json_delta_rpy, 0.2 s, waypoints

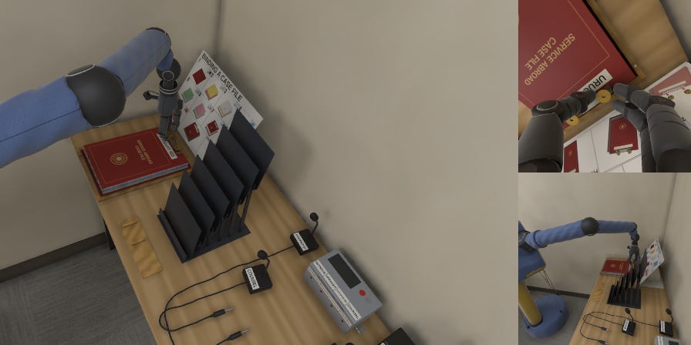R 777 -784 60, -1 1 -100, 98 -18 -1, 28, tips 0 -26 176, 15 24 178, -15 24 178. Base. Camera -248 -946 1014, 67 -13 -73, -1 -98 18

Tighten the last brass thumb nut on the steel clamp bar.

{"arm": {"position": {"x": 0.3, "y": -0.1, "z": -0.8}, "rotation": {"roll": 0.1, "pitch": -0.1, "yaw": -0.2}, "thumb": {"thumb_x": 0.0, "thumb_y": 0.1, "thumb_z": 0.0}, "index": {"index_x": 0.0, "index_y": 0.1, "index_z": -0.1}, "middle": {"middle_x": 0.0, "middle_y": -0.4, "middle_z": 0.1}}}
